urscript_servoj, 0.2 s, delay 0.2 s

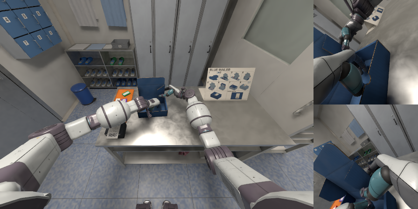R joints 39 12 -13 70 82 -53 9, 804 -31 930, -8 94 -34, 100 9 0, 23, tips 20 28 153, 29 72 155, 6 72 155. L joints 57 35 -72 95 27 -41 18, 718 22 828, 30 5 -95, -66 73 -18, 42, tips 19 -29 153, 30 -91 154, 6 -92 155. Torso joints 554. Base. Head 0 48. Camera 123 0 1533, 67 0 -74, 0 -100 0
servoj([0.6732, 0.2156, -0.2290, 1.2286, 1.4290, -0.9199, 0.1543]) # right
rq_move(206) # right
set_thumb([0.020, 0.028, 0.153]) # right
set_index([0.029, 0.072, 0.155]) # right
set_middle([0.006, 0.072, 0.155]) # right
servoj([0.9872, 0.6066, -1.2559, 1.6496, 0.4657, -0.7141, 0.3220]) # left
rq_move(165) # left
set_thumb([0.019, -0.029, 0.153]) # left
set_index([0.030, -0.091, 0.154]) # left
set_middle([0.006, -0.092, 0.155]) # left
set_torso([0.554])
set_base([0.000, 0.000, 0.0000])
set_head([-0.0007, 0.8346])

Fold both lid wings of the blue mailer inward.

servoj([0.6832, 0.2160, -0.2389, 1.2246, 1.4302, -0.9102, 0.1591]) # right
rq_move(243) # right
set_thumb([0.023, 0.043, 0.150]) # right
set_index([0.029, 0.060, 0.152]) # right
set_middle([0.006, 0.065, 0.152]) # right
servoj([0.9710, 0.6066, -1.2525, 1.6263, 0.4487, -0.6705, 0.3230]) # left
rq_move(138) # left
set_thumb([0.026, -0.016, 0.155]) # left
set_index([0.030, -0.092, 0.155]) # left
set_torso([0.552])
set_base([0.000, 0.000, 0.0001])
set_head([0.0008, 0.8351])
